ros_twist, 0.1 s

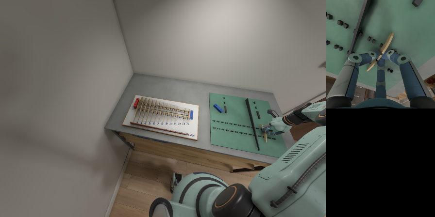R 449 -404 30, 0 5 -100, 0 -100 -5, 0, tips 0 -10 146, 6 5 145, -6 4 146. Base. Camera 37 224 737, 53 11 -84, 20 -98 0

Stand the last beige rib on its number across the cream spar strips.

twist: {linear: {x: 0.001, y: -0.003, z: 0.054}, angular: {x: 0.00, y: 0.00, z: 0.00}}
gripper: {position: 0.002}
thumb: {thumb_x: 0.000, thumb_y: 0.000, thumb_z: 0.000}
index: {index_x: 0.000, index_y: 0.000, index_z: 0.000}
middle: {middle_x: 0.000, middle_y: 0.000, middle_z: 0.000}
cmd_vel: {linear: {x: 0.000, y: 0.000}, angular: {z: 0.00}}
